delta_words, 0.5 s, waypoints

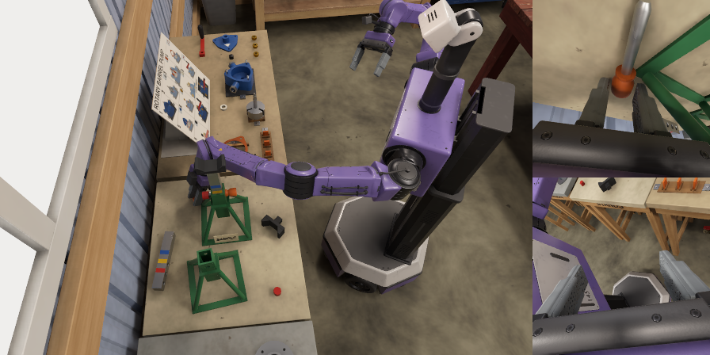R 322 828 993, -42 63 -65, -62 33 71, 94. L -285 1089 635, -35 86 -38, 57 -13 -81, 33. Base. Camera 1114, -2 83 55, 100 3 0

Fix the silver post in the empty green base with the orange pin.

R away 1 L left 2 down 4 near 2 tipaway 0 close 33 B500500500
